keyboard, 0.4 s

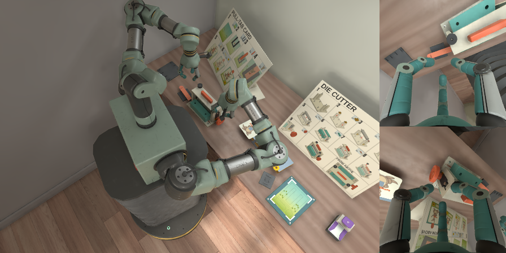R 144 976 637, -16 96 22, -59 -27 76, 42, tips 0 -29 147, 26 13 147, -25 14 147. L -8 928 816, 0 100 0, 65 -1 -76, 39, tips 0 27 147, 24 -14 146, -24 -14 147. Base. Camera 1110, -1 87 49, 100 1 0

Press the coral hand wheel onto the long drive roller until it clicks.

R> a4 r30 s32 k7 l5 L> x1
